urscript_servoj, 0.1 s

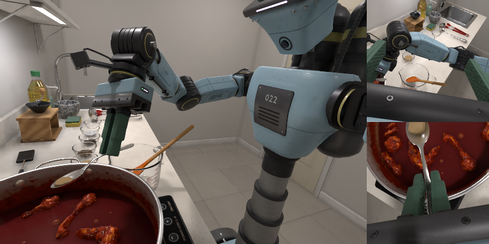R joints 79 -9 -44 55 -125 89 18, 581 115 234, 26 45 -85, 57 -78 -25, 10. L joints 82 38 -12 119 -85 88 17, 361 142 525, 48 -82 -29, -87 -49 -6, 110. Torso joints 330. Camera 579 435 395, -37 -87 -32, -93 36 9
servoj([1.3817, -0.1630, -0.7628, 0.9638, -2.1787, 1.5470, 0.3103]) # right
rq_move(232) # right
servoj([1.4331, 0.6614, -0.2136, 2.0734, -1.4797, 1.5356, 0.2948]) # left
rq_move(0) # left
set_torso([0.330])

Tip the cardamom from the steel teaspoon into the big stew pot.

servoj([1.4117, -0.1926, -0.7010, 0.8459, -2.1134, 1.5616, 0.3458]) # right
rq_move(254) # right
